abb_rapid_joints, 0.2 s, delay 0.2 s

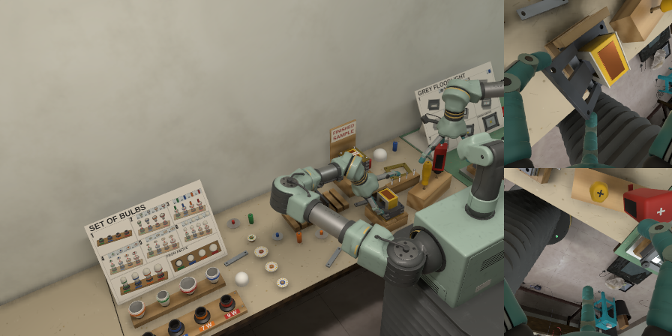R joints 131 56 -115 121 -100 106 -64, 390 -279 274, 0 0 -100, -1 -100 0, 142, tips 0 -112 126, 62 35 146, -61 35 146. L joints 97 26 -105 109 -97 55 -25, 450 -34 142, 0 -50 -86, 0 -86 50, 136, tips 0 112 126, 54 -24 148, -53 -24 148. Torso joints 349. Base. Camera -520 794 1344, 72 -28 -63, -44 -89 -12
T_ROB_R: MoveAbsJ [130.5,56.0,-114.7,120.8,-100.1,106.4,-63.9], vmax, fine, tool0;
T_ROB_R: g_MoveTo 142.1;
T_ROB_R: Set_thumb [0.0,-112.2,126.1];
T_ROB_R: Set_index [61.7,35.0,146.4];
T_ROB_R: Set_middle [-61.4,35.3,146.4];
T_ROB_L: MoveAbsJ [97.4,25.9,-104.7,109.3,-96.6,54.9,-25.2], vmax, fine, tool0;
T_ROB_L: g_MoveTo 136.1;
T_ROB_L: Set_thumb [0.0,111.5,126.4];
T_ROB_L: Set_index [53.7,-23.9,147.7];
T_ROB_L: Set_middle [-52.6,-24.0,147.9];
Set_torso [349.3];
Set_base [0.0,0.0,0.0];

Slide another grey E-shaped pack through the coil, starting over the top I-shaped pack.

T_ROB_R: MoveAbsJ [130.4,56.1,-114.7,121.0,-100.2,106.3,-63.8], vmax, fine, tool0;
T_ROB_R: Set_thumb [0.0,-112.2,126.8];
T_ROB_R: Set_index [62.0,35.1,146.2];
T_ROB_R: Set_middle [-61.4,35.4,146.3];
T_ROB_L: MoveAbsJ [94.6,27.3,-106.5,109.3,-98.8,52.8,-25.7], vmax, fine, tool0;
T_ROB_L: g_MoveTo 121.0;
T_ROB_L: Set_index [32.6,-19.8,147.3];
T_ROB_L: Set_middle [-31.8,-21.1,147.2];
